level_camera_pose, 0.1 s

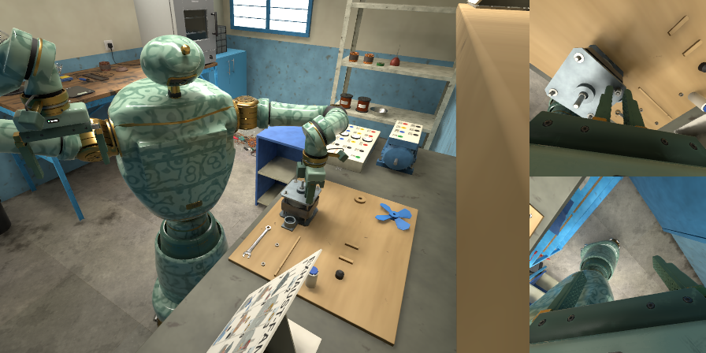R -392 317 497, 0 100 0, -86 0 -51, 110. L 149 511 658, 0 100 0, 1 0 -100, 17. Base. Camera 633, 2 56 83, 100 -3 0
R402579374500600500414500449110 L537628414500600500501500400017 B500500500

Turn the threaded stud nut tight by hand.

L537628414500600500549500413017
